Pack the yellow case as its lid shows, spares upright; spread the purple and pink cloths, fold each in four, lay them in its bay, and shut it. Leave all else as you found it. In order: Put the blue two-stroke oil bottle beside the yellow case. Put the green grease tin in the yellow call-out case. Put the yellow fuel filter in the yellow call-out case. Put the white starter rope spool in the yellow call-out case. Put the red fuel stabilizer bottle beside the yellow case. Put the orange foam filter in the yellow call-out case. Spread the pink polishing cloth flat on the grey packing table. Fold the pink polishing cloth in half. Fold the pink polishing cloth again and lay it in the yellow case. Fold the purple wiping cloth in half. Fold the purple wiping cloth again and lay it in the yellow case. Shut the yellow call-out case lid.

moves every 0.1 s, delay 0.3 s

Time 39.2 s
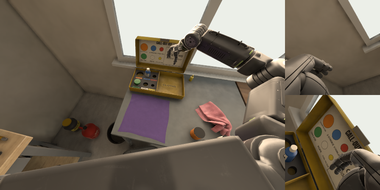C556 R551592381500600500467500595060t512503605i520576605m505576606r492534556l482533550e606552303 L401505316500600500516500401081t513510603i518411604m503410605r489410602l476412586e400490224 E491556

R568499506
R568499506
R565503505501500500500
R561509505
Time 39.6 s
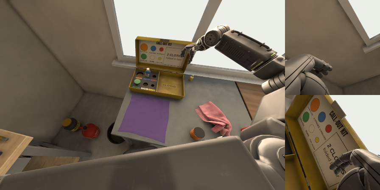C556 R574592384500600500467500595060t512503605i520576605m505576606r492534556l482533550e613552295 L401505316500600500516500401081t513510603i518411604m503410605r489410602l476412586e400490224 E491556

R548519504
R530530502
R514538500
R504541500
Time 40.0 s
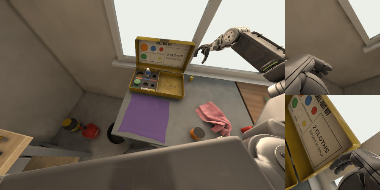C556 R596594386500600500467500594060t512503605i520576605m505576606r492534556l482533550e616552292 L401505316500600500516500401081t513510603i518411604m503410605r489410602l476412586e400490224 E491556

R500542499
R499541499500500500500
R499539499
R500533499e494510505
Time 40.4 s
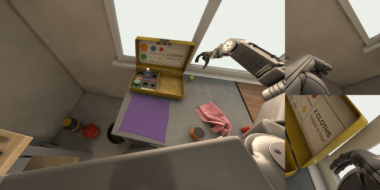C556 R602607387500600500467500594060t512503605i520576605m505576606r492534556l482533550e616556292 L401505316500600500516500401081t513510603i518411604m503410605r489410602l476412586e400490224 E491556

R500524499
hold
R499504499
hold
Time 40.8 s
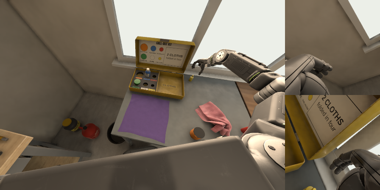C556 R602620387500600500467500594060t512503605i520576605m505576606r492534556l482533550e614561293 L401505316500600500516500401081t513510603i518411604m503410605r489410602l476412586e400490224 E491556

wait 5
R499499498
hold
hold
R499499499
